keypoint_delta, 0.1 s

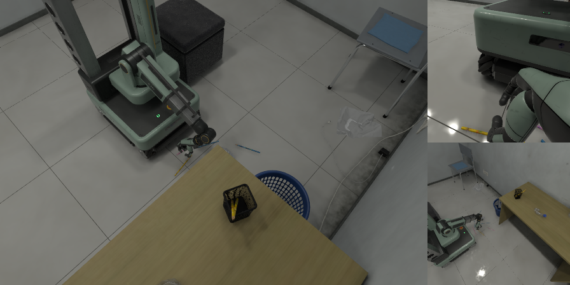R -130 1480 743, -23 88 -41, -77 9 63, 11, tips 18 29 106, 17 65 108, 6 44 74, -10 40 66. Camera 1624, 3 87 49, 100 -3 0

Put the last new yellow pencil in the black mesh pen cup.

R499542501491503509495498501t500500500i500500500m500500500r500500500
